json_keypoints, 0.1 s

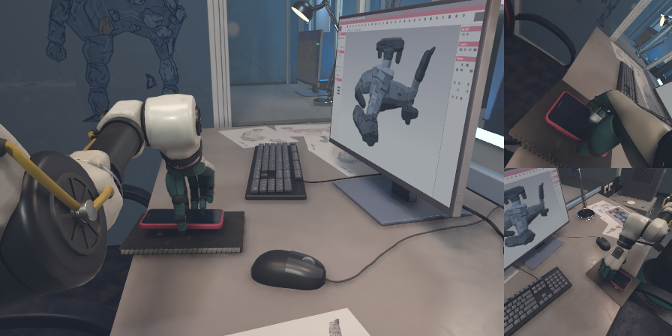R 584 -369 42, 1 0 -100, 99 -12 1, 69, tips 15 8 125, 21 92 128, 4 91 125, -12 91 121, -27 91 109. Camera -91 -410 342, 95 -12 -30, -13 -99 -3
{"arm": {"points": [582.3, -369.5, 161.8, 539.5, -364.0, 41.4, 627.6, -374.8, 42.3], "thumb": [15.2, 8.0, 124.6], "index": [21.0, 92.3, 127.7], "middle": [4.0, 91.3, 125.2], "ring": [-12.4, 90.9, 121.5], "little": [-27.2, 90.9, 108.6]}}

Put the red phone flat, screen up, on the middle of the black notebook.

{"arm": {"points": [581.2, -368.8, 160.0, 546.2, -364.9, 39.5, 619.4, -373.6, 40.5], "thumb": [13.5, 35.2, 120.7], "index": [21.3, 85.4, 128.6], "middle": [3.8, 77.4, 123.6], "ring": [-11.8, 84.3, 121.6], "little": [-27.5, 92.5, 108.6]}}
